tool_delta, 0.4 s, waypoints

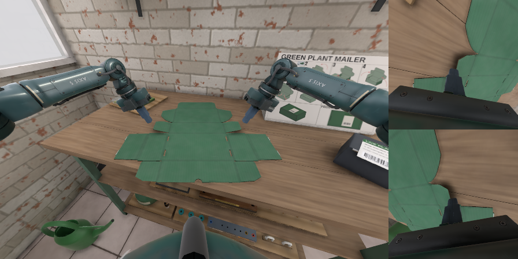R 217 302 453, -37 93 0, 93 37 0, 0. L -192 302 455, 36 93 1, 93 -36 -1, 0. Base. Head 0 38. Camera 351, 0 62 79, 100 0 0

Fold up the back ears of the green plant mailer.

R501524524498500500500 L500476524503499500500 B500500500
